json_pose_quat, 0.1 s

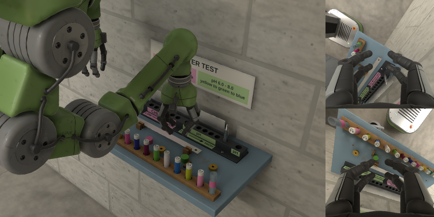R 462 -165 137, 8 4 -100, -49 87 0, 23, tips 18 -19 147, 18 20 147, -18 20 147, -18 -20 147. L 508 242 156, 0 0 -100, 87 50 0, 34, tips 18 26 147, 18 -25 146, -18 -25 146, -18 25 147. Base. Camera -240 -723 770, 63 56 -54, 66 -75 1
{"right": {"position": [0.462, -0.165, 0.137], "rotation": [0.044, -0.254, 0.966, 0.010], "gripper": 0.023, "thumb": [0.018, -0.019, 0.147], "index": [0.018, 0.020, 0.147], "middle": [-0.018, 0.020, 0.147], "ring": [-0.018, -0.020, 0.147]}, "left": {"position": [0.508, 0.242, 0.156], "rotation": [0.000, -0.502, -0.865, 0.002], "gripper": 0.034, "thumb": [0.018, 0.026, 0.147], "index": [0.018, -0.025, 0.146], "middle": [-0.018, -0.025, 0.146], "ring": [-0.018, 0.025, 0.147]}, "base": [0.000, 0.000, 0.000]}

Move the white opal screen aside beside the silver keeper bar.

{"right": {"position": [0.463, -0.166, 0.136], "rotation": [0.043, -0.254, 0.966, 0.011], "gripper": 0.022, "index": [0.018, 0.019, 0.147], "middle": [-0.018, 0.019, 0.147], "ring": [-0.018, -0.019, 0.147]}, "left": {"position": [0.509, 0.241, 0.156], "rotation": [0.001, -0.503, -0.864, 0.002], "index": [0.018, -0.025, 0.147], "middle": [-0.018, -0.025, 0.147]}, "base": [-0.004, 0.051, 0.000]}
